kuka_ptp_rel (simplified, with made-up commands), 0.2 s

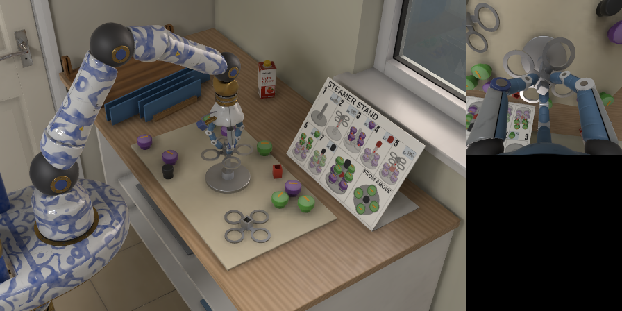R joints 6 26 4 97 -2 57 -71, 531 -29 127, 0 -1 -100, 35 94 -1, 23, tips 0 -19 145, 17 9 145, -17 9 145. Torso joints 508. Camera -224 -1160 1192, 44 64 -63, 82 -57 0

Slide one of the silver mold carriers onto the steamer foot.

PTP_REL {A1 0.02, A2 2.65, A3 -0.06, A4 1.69, A5 -0.28, A6 -4.33, A7 0.18}
GRIP(7.7)
SET_index({index_x -1.1, index_y 0.3, index_z 0.0})
